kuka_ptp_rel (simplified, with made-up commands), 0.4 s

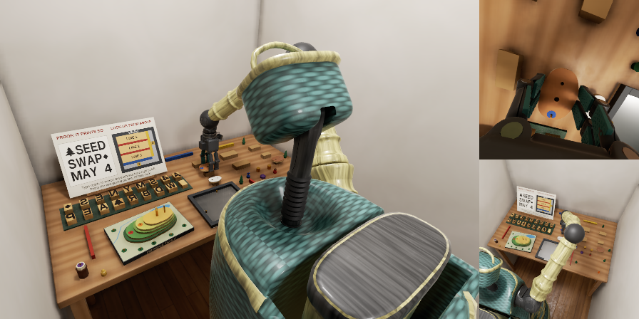R joints 138 19 16 99 -35 -48 -65, 775 -245 60, -1 0 -100, -100 1 1, 61. Torso joints 516. Base. Camera -219 348 740, 69 -54 -49, -59 -80 5

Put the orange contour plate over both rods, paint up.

PTP_REL {A1 0.63, A2 0.59, A3 0.64, A4 0.01, A5 -0.56, A6 -1.08, A7 0.43}
GRIP(48.3)
